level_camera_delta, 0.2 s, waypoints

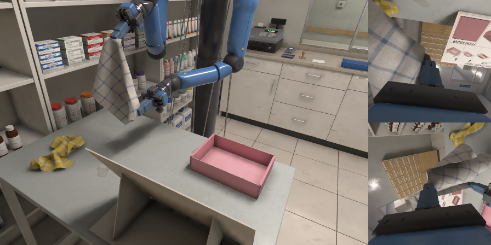R -230 164 862, -42 54 -73, 27 84 47, 2. L -150 413 790, -51 20 -84, 85 -4 -52, 2. Base. Camera 1439, 2 50 87, 100 -4 0

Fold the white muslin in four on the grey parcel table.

R500510512503500499498 L516499504499507489498 B500500500
